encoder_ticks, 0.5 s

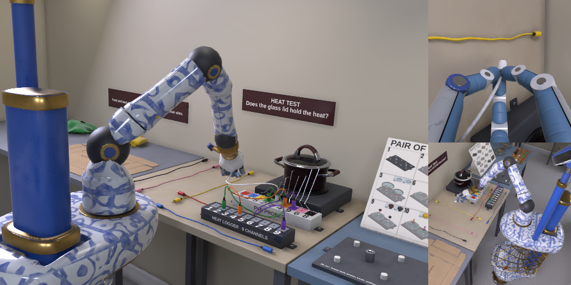R joints 44 45 32 112 -42 -11 55, 641 -82 66, 69 20 -69, 61 -67 42, 2, tips 0 -8 147, 9 6 147, -8 4 147. Torso joints 562. Base. Camera -822 -814 590, 84 48 -24, 50 -87 4
2545,2556,2413,3324,1573,1921,2674,2,0,-8,147,9,6,147,-8,4,147,562,0,0,2048

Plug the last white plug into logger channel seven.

2897,2512,2866,3353,1450,2296,2486,0,0,-5,146,-2,0,141,-3,4,145,562,0,0,2048
